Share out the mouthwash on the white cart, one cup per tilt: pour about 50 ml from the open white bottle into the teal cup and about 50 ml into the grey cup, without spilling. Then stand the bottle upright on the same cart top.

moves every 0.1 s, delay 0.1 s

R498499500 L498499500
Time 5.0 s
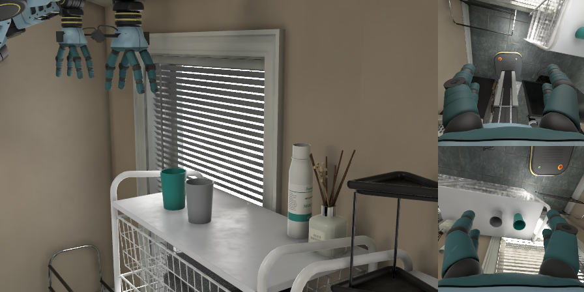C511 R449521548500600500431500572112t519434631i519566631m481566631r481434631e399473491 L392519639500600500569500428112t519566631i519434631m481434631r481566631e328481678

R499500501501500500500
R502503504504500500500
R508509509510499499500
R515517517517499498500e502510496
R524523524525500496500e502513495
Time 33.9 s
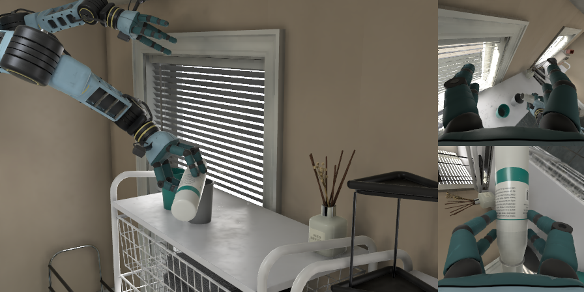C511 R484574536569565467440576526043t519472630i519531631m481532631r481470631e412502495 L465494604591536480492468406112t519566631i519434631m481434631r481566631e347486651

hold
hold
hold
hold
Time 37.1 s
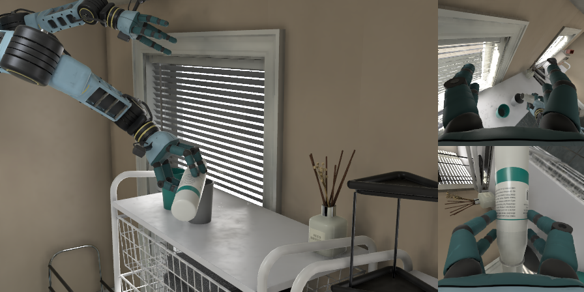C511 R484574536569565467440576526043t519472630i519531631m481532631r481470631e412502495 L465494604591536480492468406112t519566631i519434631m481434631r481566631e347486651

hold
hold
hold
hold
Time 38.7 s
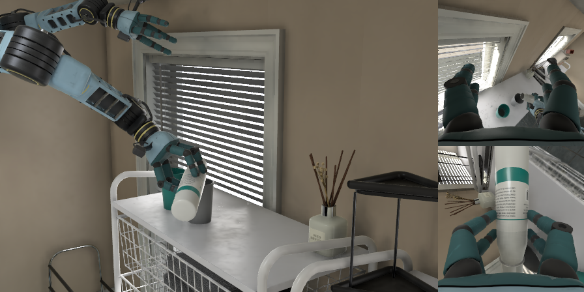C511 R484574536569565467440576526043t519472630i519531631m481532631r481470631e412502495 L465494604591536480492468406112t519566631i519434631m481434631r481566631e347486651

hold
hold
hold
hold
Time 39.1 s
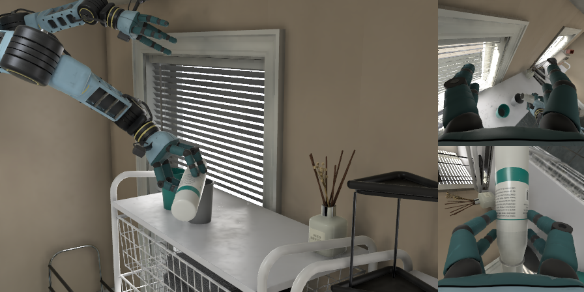C511 R484574536569565467440576526043t519472630i519531631m481532631r481470631e412502495 L465494604591536480492468406112t519566631i519434631m481434631r481566631e347486651

hold
hold
hold
hold
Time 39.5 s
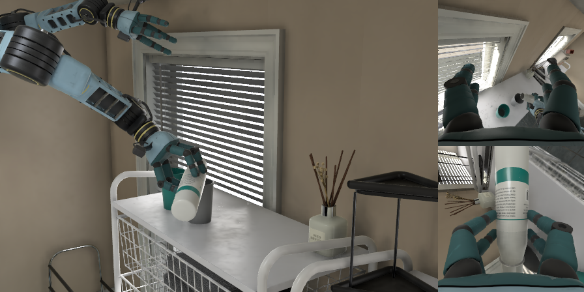C511 R484574536569565467440576526043t519472630i519531631m481532631r481470631e412502495 L465494604591536480492468406112t519566631i519434631m481434631r481566631e347486651

hold
hold
hold
hold
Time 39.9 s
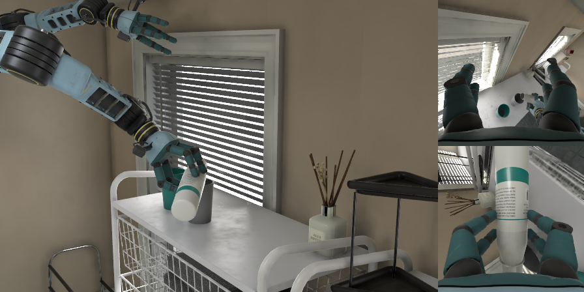C511 R484574536569565467440576526043t519472630i519531631m481532631r481470631e412502495 L465494604591536480492468406112t519566631i519434631m481434631r481566631e347486651

hold
hold
hold
hold
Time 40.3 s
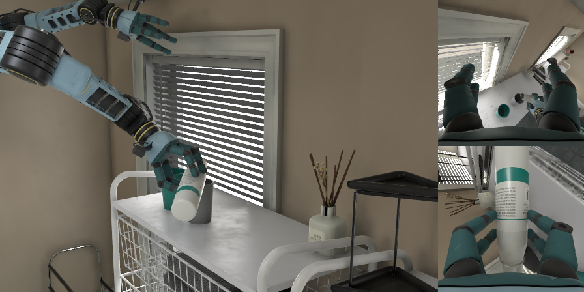C511 R484574536569565467440576526043t519472630i519531631m481532631r481470631e412502495 L465494604591536480492468406112t519566631i519434631m481434631r481566631e347486651

hold
hold
hold
hold
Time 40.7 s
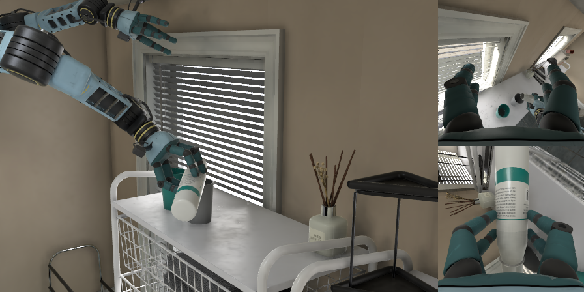C511 R484574536569565467440576526043t519472630i519531631m481532631r481470631e412502495 L465494604591536480492468406112t519566631i519434631m481434631r481566631e347486651

hold
hold
hold
hold
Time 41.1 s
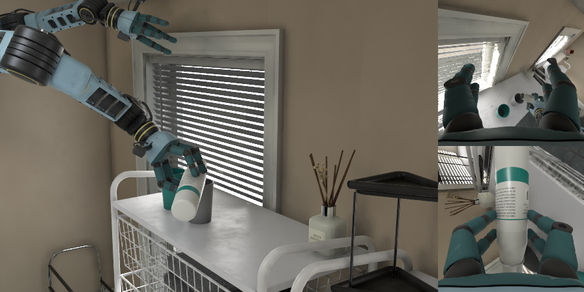C511 R484574536569565467440576526043t519472630i519531631m481532631r481470631e412502495 L465494604591536480492468406112t519566631i519434631m481434631r481566631e347486651

hold
hold
hold
hold
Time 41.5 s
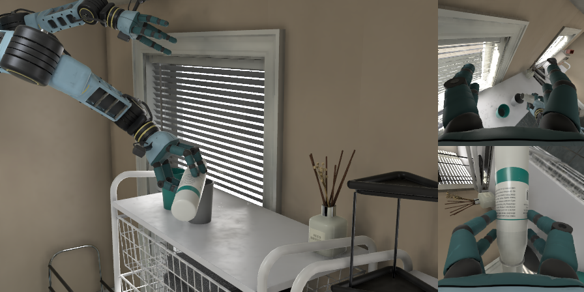C511 R484574536569565467440576526043t519472630i519531631m481532631r481470631e412502495 L465494604591536480492468406112t519566631i519434631m481434631r481566631e347486651

hold
hold
hold
hold
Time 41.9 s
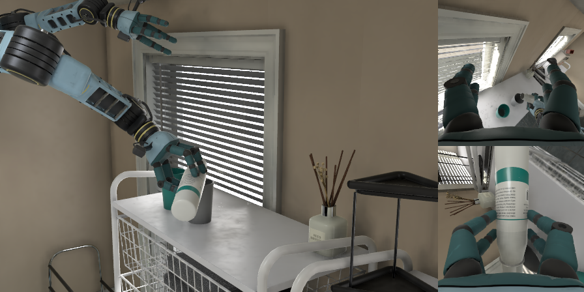C511 R484574536569565467440576526043t519472630i519531631m481532631r481470631e412502495 L465494604591536480492468406112t519566631i519434631m481434631r481566631e347486651

hold
hold
hold
hold
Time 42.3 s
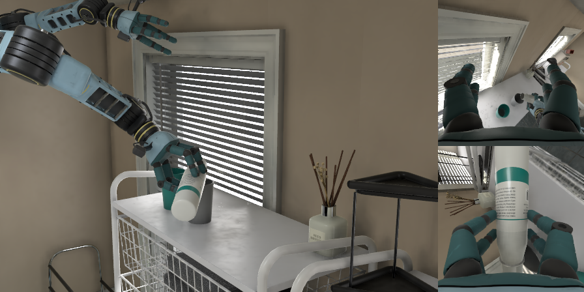C511 R484574536569565467440576526043t519472630i519531631m481532631r481470631e412502495 L465494604591536480492468406112t519566631i519434631m481434631r481566631e347486651

hold
hold
hold
hold
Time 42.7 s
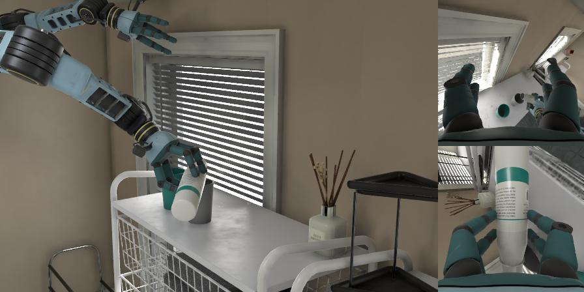C511 R484574536569565467440576526043t519472630i519531631m481532631r481470631e412502495 L465494604591536480492468406112t519566631i519434631m481434631r481566631e347486651

hold
hold
hold
hold
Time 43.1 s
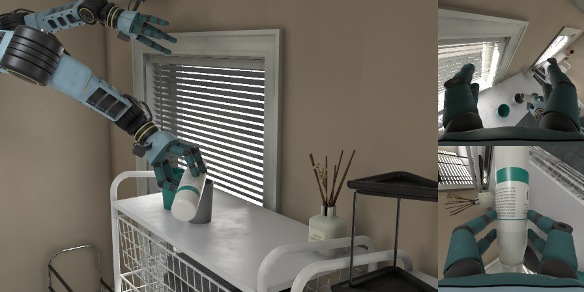C511 R484574536569565467440576526043t519472630i519531631m481532631r481470631e412502495 L465494604591536480492468406112t519566631i519434631m481434631r481566631e347486651

hold
hold
hold
hold
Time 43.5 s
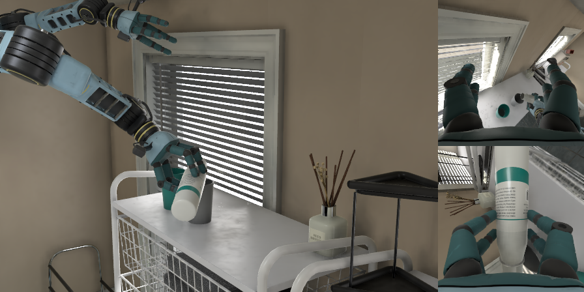C511 R484574536569565467440576526043t519472630i519531631m481532631r481470631e412502495 L465494604591536480492468406112t519566631i519434631m481434631r481566631e347486651

hold
hold
hold
hold
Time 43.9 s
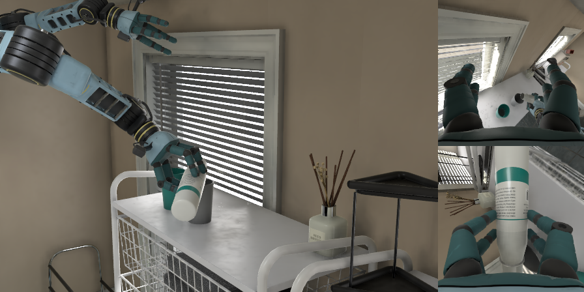C511 R484574536569565467440576526043t519472630i519531631m481532631r481470631e412502495 L465494604591536480492468406112t519566631i519434631m481434631r481566631e347486651

hold
hold
hold
hold
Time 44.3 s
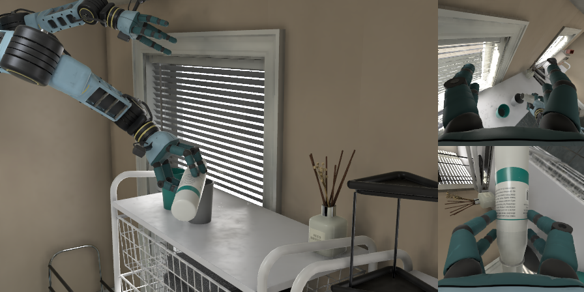C511 R484574536569565467440576526043t519472630i519531631m481532631r481470631e412502495 L465494604591536480492468406112t519566631i519434631m481434631r481566631e347486651

hold
hold
hold
hold
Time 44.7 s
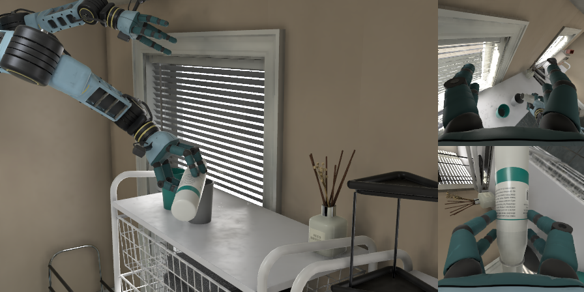C511 R484574536569565467440576526043t519472630i519531631m481532631r481470631e412502495 L465494604591536480492468406112t519566631i519434631m481434631r481566631e347486651

hold
hold
hold
hold
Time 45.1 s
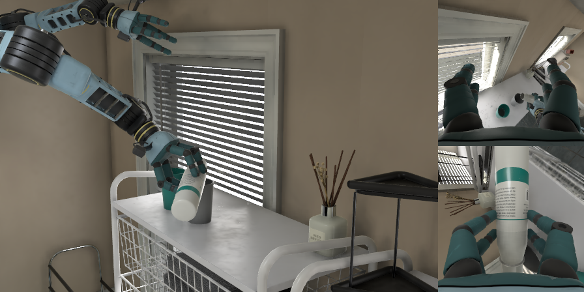C511 R484574536569565467440576526043t519472630i519531631m481532631r481470631e412502495 L465494604591536480492468406112t519566631i519434631m481434631r481566631e347486651

hold
hold
hold
hold
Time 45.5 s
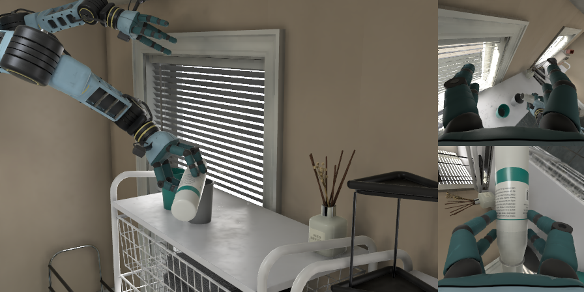C511 R484574536569565467440576526043t519472630i519531631m481532631r481470631e412502495 L465494604591536480492468406112t519566631i519434631m481434631r481566631e347486651

hold
hold
hold
hold
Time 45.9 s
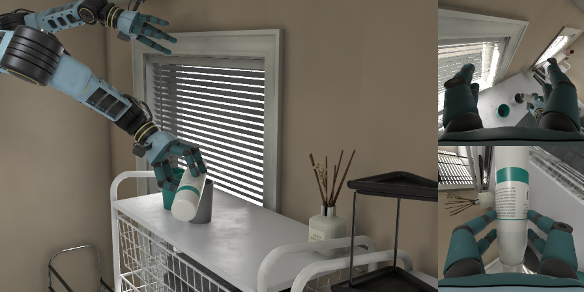C511 R484574536569565467440576526043t519472630i519531631m481532631r481470631e412502495 L465494604591536480492468406112t519566631i519434631m481434631r481566631e347486651

hold
hold
hold
hold
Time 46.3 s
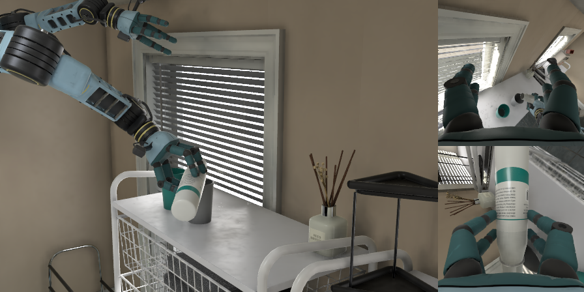C511 R484574536569565467440576526043t519472630i519531631m481532631r481470631e412502495 L465494604591536480492468406112t519566631i519434631m481434631r481566631e347486651

hold
hold
hold
hold
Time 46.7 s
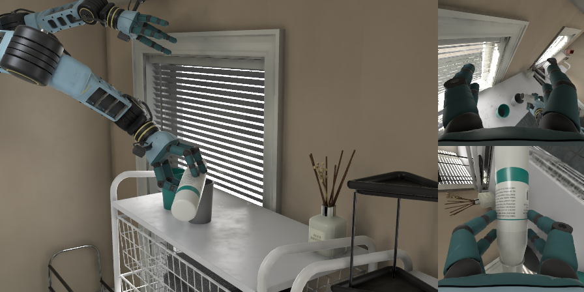C511 R484574536569565467440576526043t519472630i519531631m481532631r481470631e412502495 L465494604591536480492468406112t519566631i519434631m481434631r481566631e347486651

hold
hold
hold
hold
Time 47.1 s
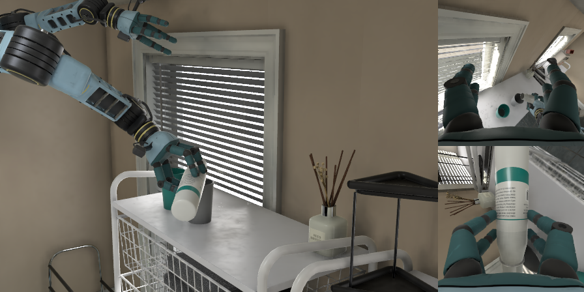C511 R484574536569565467440576526043t519472630i519531631m481532631r481470631e412502495 L465494604591536480492468406112t519566631i519434631m481434631r481566631e347486651

hold
hold
hold
hold
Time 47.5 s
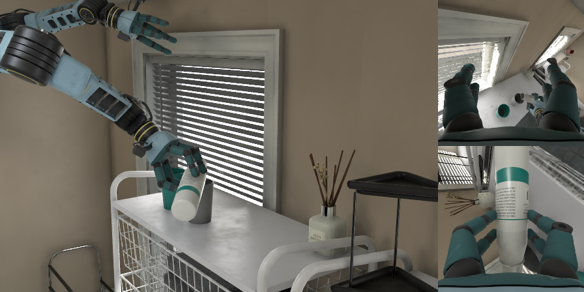C511 R484574536569565467440576526043t519472630i519531631m481532631r481470631e412502495 L465494604591536480492468406112t519566631i519434631m481434631r481566631e347486651

hold
hold
hold
hold
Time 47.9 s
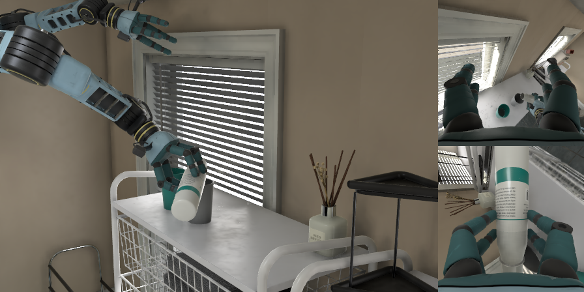C511 R484574536569565467440576526043t519472630i519531631m481532631r481470631e412502495 L465494604591536480492468406112t519566631i519434631m481434631r481566631e347486651

hold
hold
hold
hold
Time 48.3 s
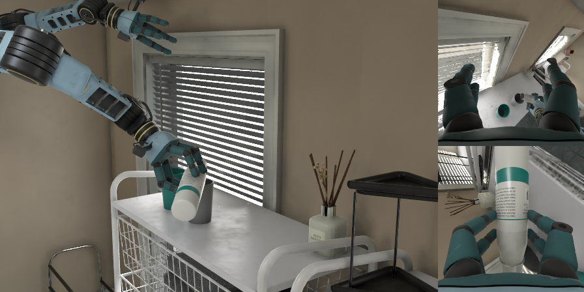C511 R484574536569565467440576526043t519472630i519531631m481532631r481470631e412502495 L465494604591536480492468406112t519566631i519434631m481434631r481566631e347486651

hold
hold
hold
hold
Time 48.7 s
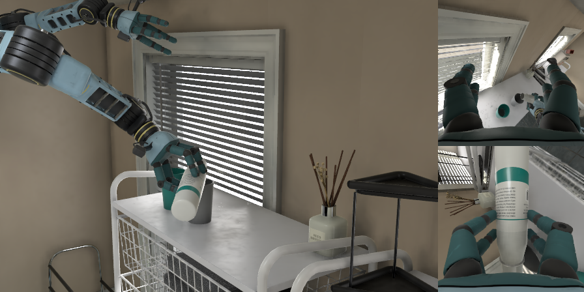C511 R484574536569565467440576526043t519472630i519531631m481532631r481470631e412502495 L465494604591536480492468406112t519566631i519434631m481434631r481566631e347486651

hold
hold
hold
hold
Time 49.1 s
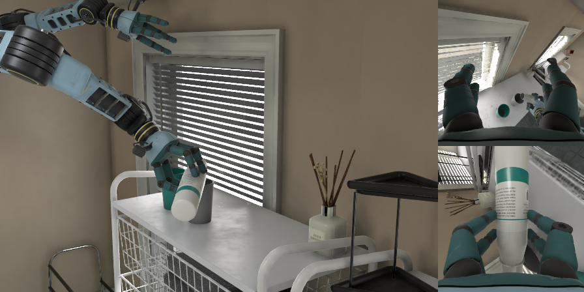C511 R484574536569565467440576526043t519472630i519531631m481532631r481470631e412502495 L465494604591536480492468406112t519566631i519434631m481434631r481566631e347486651

hold
hold
hold
hold
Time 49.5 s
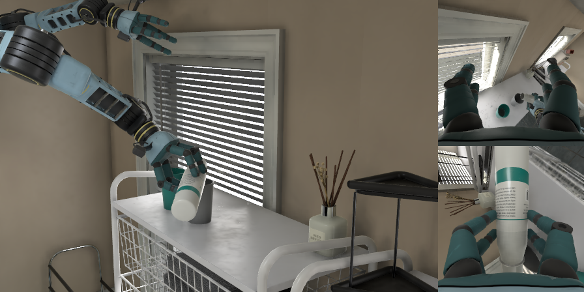C511 R484574536569565467440576526043t519472630i519531631m481532631r481470631e412502495 L465494604591536480492468406112t519566631i519434631m481434631r481566631e347486651

hold
hold
hold
hold
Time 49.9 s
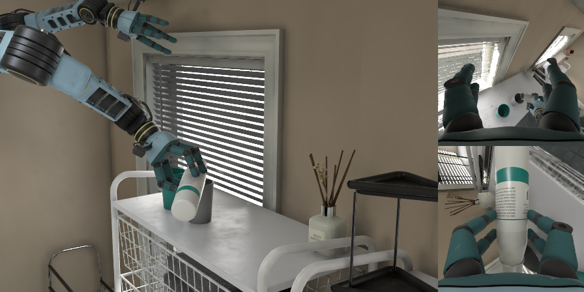C511 R484574536569565467440576526043t519472630i519531631m481532631r481470631e412502495 L465494604591536480492468406112t519566631i519434631m481434631r481566631e347486651

hold
hold
hold
hold
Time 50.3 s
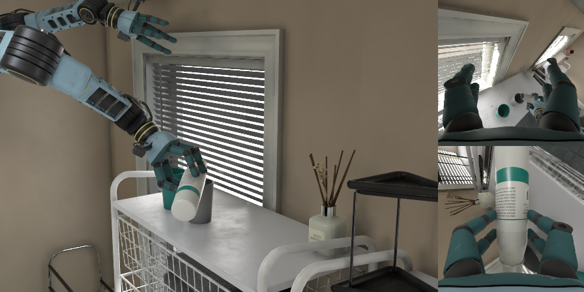C511 R484574536569565467440576526043t519472630i519531631m481532631r481470631e412502495 L465494604591536480492468406112t519566631i519434631m481434631r481566631e347486651

hold
hold
hold
hold
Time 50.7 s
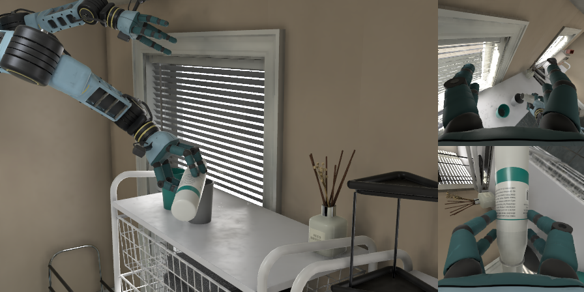C511 R484574536569565467440576526043t519472630i519531631m481532631r481470631e412502495 L465494604591536480492468406112t519566631i519434631m481434631r481566631e347486651

hold
R498499500498500500500
R498499499495500500500
R498499498492500501500
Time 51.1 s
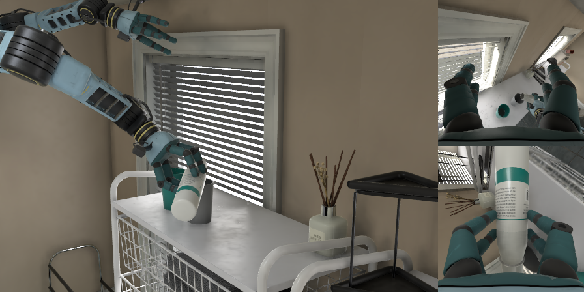C511 R484574535569565466440576525043t519472630i519531631m481532631r481470631e412502495 L465494604591536480492468406112t519566631i519434631m481434631r481566631e347486651

R498499498490500501500
R498499498490500501500
R498499499490500501500
R498498500490500501500
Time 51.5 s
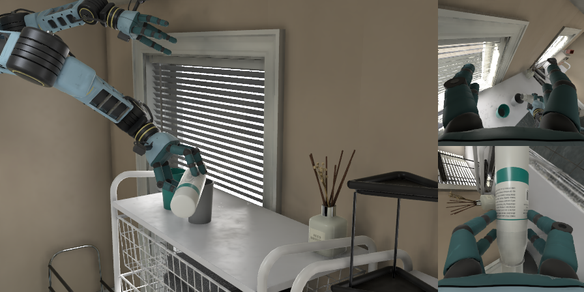C511 R484574535568561460439578516043t519472630i519531631m481532631r481470631e415503497 L465494604591536480492468406112t519566631i519434631m481434631r481566631e347486651

R498497501491501501500
R499496501492500501500
R499496502493500501500
R499496501494500500500
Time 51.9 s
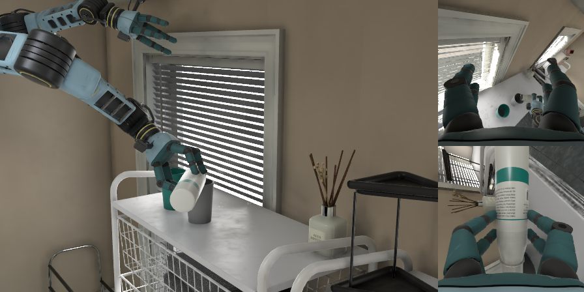C511 R484573535567559454438578510043t519472630i519531631m481533631r481470631e416504499 L465494604591536480492468406112t519566631i519434631m481434631r481566631e347486651

R498496502495500500500
R498496501495500500500
R498496501496500500500
R499496501497500500500
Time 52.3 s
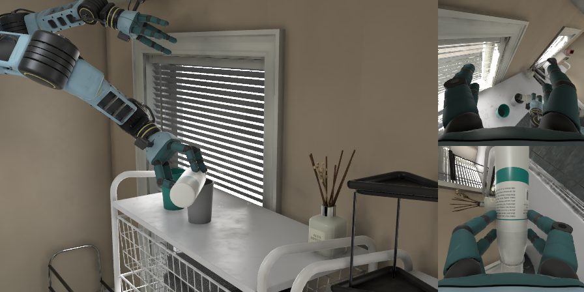C511 R484572535567556451438578506043t519472630i519531631m481533631r481470631e418504501 L465494604591536480492468406112t519566631i519434631m481434631r481566631e347486651

R499497501498500500500
hold
R498498500499500500500
hold
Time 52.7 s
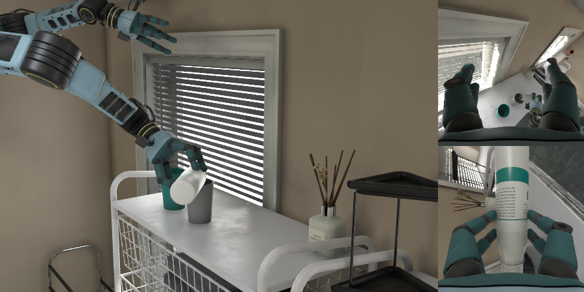C511 R484572535567555450438578504043t519472630i519531631m481533631r481470631e418505502 L465494604591536480492468406112t519566631i519434631m481434631r481566631e347486651

hold
hold
hold
hold
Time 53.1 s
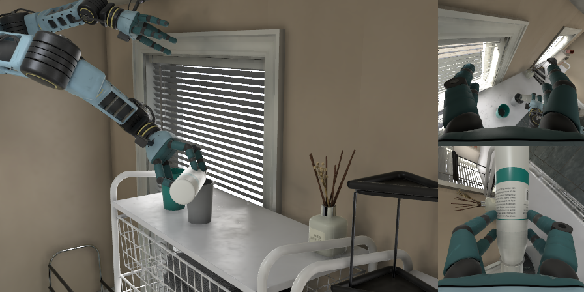C511 R484572535567555450438578504043t519472630i519531631m481533631r481470631e418505502 L465494604591536480492468406112t519566631i519434631m481434631r481566631e347486651

hold
hold
hold
hold
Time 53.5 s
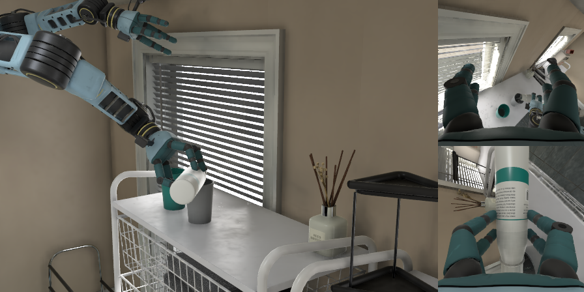C511 R484572535567555450438578504043t519472630i519531631m481533631r481470631e418505502 L465494604591536480492468406112t519566631i519434631m481434631r481566631e347486651

hold
hold
hold
hold
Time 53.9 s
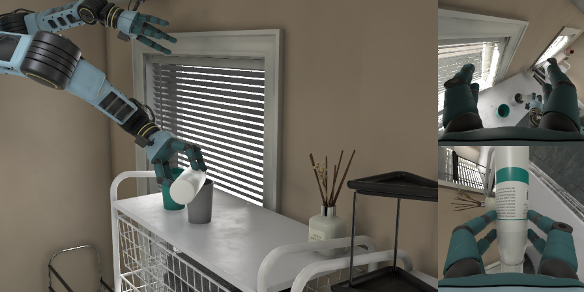C511 R484572535567555450438578504043t519472630i519531631m481533631r481470631e418505502 L465494604591536480492468406112t519566631i519434631m481434631r481566631e347486651

hold
R499499500503500500500
R498498499506500499500
R498497498511500498500
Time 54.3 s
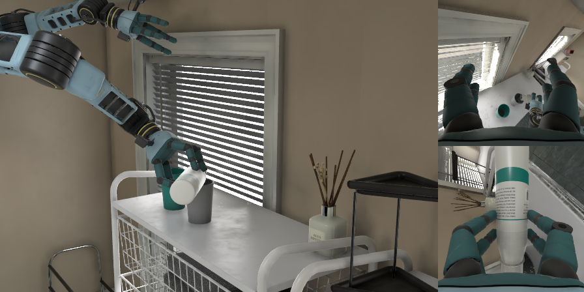C511 R484572535567556451438578506043t519472630i519531631m481533631r481470631e418504501 L465494604591536480492468406112t519566631i519434631m481434631r481566631e347486651

R498496496516500498500
R498496496520500497500
R498495496523500497500
R498495497524500497500
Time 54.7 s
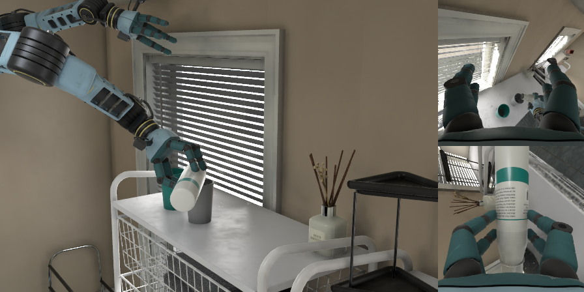C511 R484571534568562460440578518043t519472630i519531631m481533631r481470631e414503497 L465494604591536480492468406112t519566631i519434631m481434631r481566631e347486651

R499495499524500497500
R499495500524500497500e475498481 Le502501497
R500495500524500497500
R500496500525500497500
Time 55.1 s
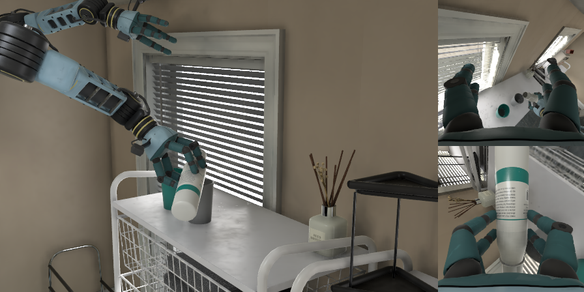C511 R484570534570568477442572538043t519472630i519531631m481533631r481470631e407501490 L465494604591536480492468406112t519566631i519434631m481434631r481566631e347486651

R501496499525500497500
R501496497524500497500
R502495496524500497500
R502496494524500496500
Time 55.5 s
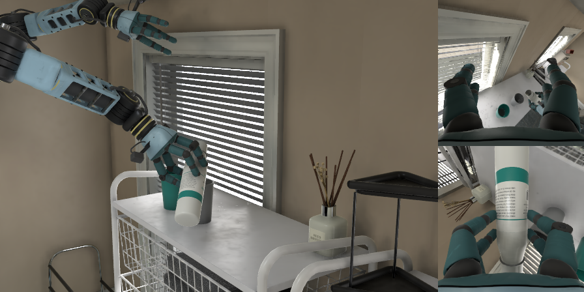C511 R485569534572569496444561556043t519472630i519531631m481533631r481470631e399500485 L465494604591536480492468406112t519566631i519434631m481434631r481566631e347486651

R503496494524500496500
R503496494524499496500
R504496494525499497500
R504497493525500497500
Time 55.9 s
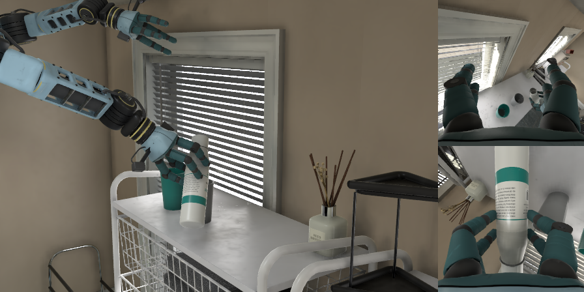C511 R486568533575565514446547570043t519472630i519531631m481533631r481470631e392500482 L465494604591536480492468406112t519566631i519434631m481434631r481566631e347486651

R504496493525500497500
R504496493524500497500
R504496493524500497500
R504496494524500497500
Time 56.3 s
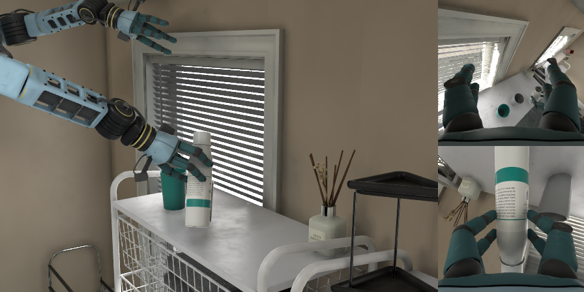C511 R488568531576557530448528581043t519472630i519531631m481533631r481470631e387502480 L465494604591536480492468406112t519566631i519434631m481434631r481566631e347486651

R503498494523500497500
R502500495521500497500
R502503496518500497500
R501510498514500498500
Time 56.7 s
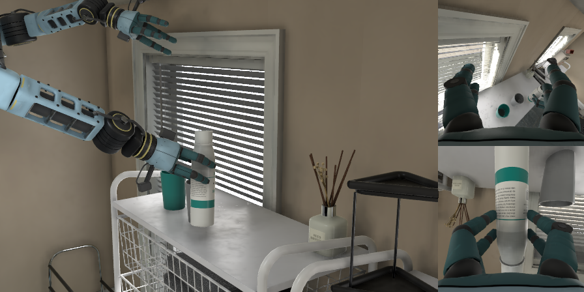C511 R490567530578545543448509585043t519472630i519531631m481533631r481470631e384506479 L465494604591536480492468406112t519566631i519434631m481434631r481566631e347486651

R500516499
R499518500504500499500
R498515500
hold
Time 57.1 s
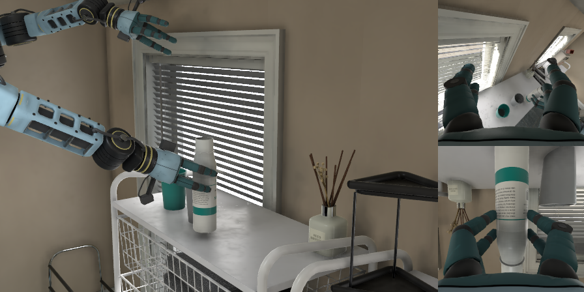C511 R491572530579540547448501586043t519472630i519531631m481532631r481470631e384514480 L465494604591536480492468406112t519566631i519434631m481434631r481566631e347486651

R498504500
R498501500500500500500
hold
hold
